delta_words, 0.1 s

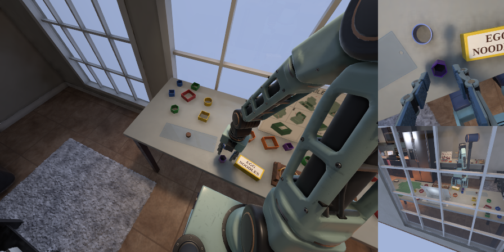R 181 631 272, -1 100 -1, 83 0 -56, 49. Base. Camera 711, 0 82 57, 100 0 0

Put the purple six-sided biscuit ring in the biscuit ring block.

R right 0 tipaway 0 B500500500
